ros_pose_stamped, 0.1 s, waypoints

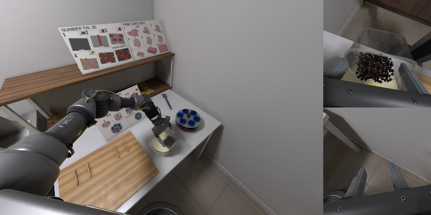R 354 -719 994, 56 0 -83, 0 -100 0, 46. L 502 22 909, -38 -59 -71, -84 55 0, 97. Base. Head 9 43. Camera 132 13 1523, 72 11 -68, 15 -99 0
right_pose: {position: {x: 0.3544, y: -0.7193, z: 0.9942}, orientation: {x: -0.956, y: 0.001, z: -0.295, w: 0.001}}
right_gripper: {position: 0.0460}
left_pose: {position: {x: 0.5023, y: 0.0223, z: 0.9089}, orientation: {x: 0.440, y: -0.812, z: 0.183, w: 0.336}}
left_gripper: {position: 0.0970}
base: {forward: 0.0000, left: 0.0000, turn_left: 0.000}
head: {pan: 0.155, tilt: 0.752}

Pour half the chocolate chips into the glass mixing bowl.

right_pose: {position: {x: 0.3541, y: -0.7196, z: 0.9941}, orientation: {x: -0.957, y: 0.001, z: -0.292, w: 0.002}}
left_pose: {position: {x: 0.4970, y: 0.0146, z: 0.9152}, orientation: {x: 0.461, y: -0.856, z: 0.107, w: 0.206}}
left_gripper: {position: 0.0872}
base: {forward: 0.0006, left: 0.0000, turn_left: 0.001}
head: {pan: 0.152, tilt: 0.753}
